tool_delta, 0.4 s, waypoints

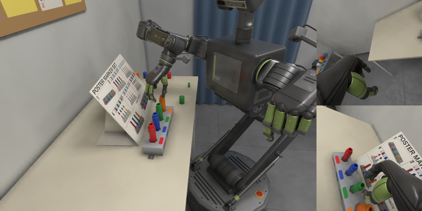R -37 440 768, 0 100 0, -86 0 -51, 32, tips 14 23 124, 24 70 125, 6 70 125, -10 40 65, -22 40 57. L 235 298 337, 0 100 1, 93 0 37, 27, tips 15 -17 125, 15 -75 125, 6 -44 74, -10 -41 66, -21 -39 59. Base. Camera 599, -4 53 85, 100 8 0

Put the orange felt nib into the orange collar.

R500500500500500500525t500470500i494530500m500472460r500500501l501498501 L500500500t500500500i500499500m500500500r500500500l500500500 B500500500
